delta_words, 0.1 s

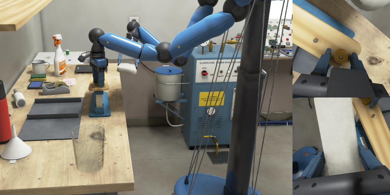R -93 529 1802, -12 77 -63, -99 -16 0, 82. L -222 558 1601, 0 100 0, 50 0 -87, 51. Base. Camera 726, 0 37 93, 100 -1 0

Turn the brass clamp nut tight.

R away 1 tipaway 0 close 10 L up 7 tipaway 0 B500500500
